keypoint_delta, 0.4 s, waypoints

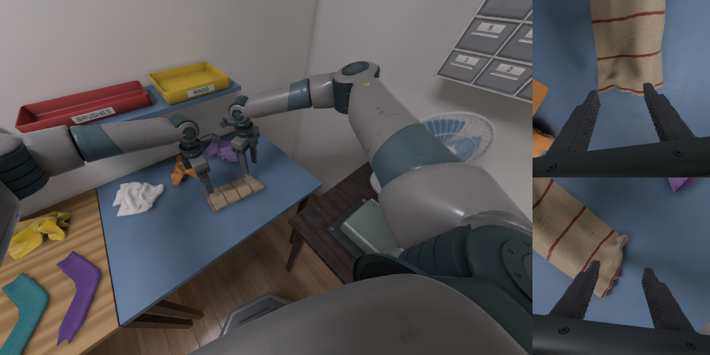R -70 562 551, 5 100 -3, 47 0 88, 59. L -238 563 441, 2 100 -4, 56 -4 -83, 61. Base. Head -23 49. Camera 650, 0 76 65, 100 0 0

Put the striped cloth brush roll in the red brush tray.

R512499494523499488476500516 L501499488502500497495498507 B500500500
